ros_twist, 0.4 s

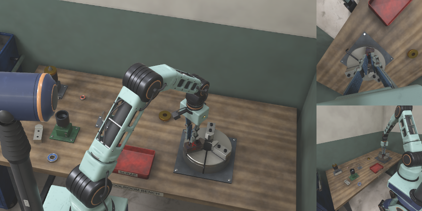R 470 -272 161, 1 0 -100, 56 83 0, 12. Base. Camera -752 -324 1592, 68 11 -72, 18 -98 3

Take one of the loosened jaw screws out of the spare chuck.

twist: {linear: {x: 0.055, y: -0.011, z: 0.000}, angular: {x: 0.00, y: 0.00, z: 0.00}}
gripper: {position: 0.008}
cmd_vel: {linear: {x: 0.000, y: 0.000}, angular: {z: 0.000}}
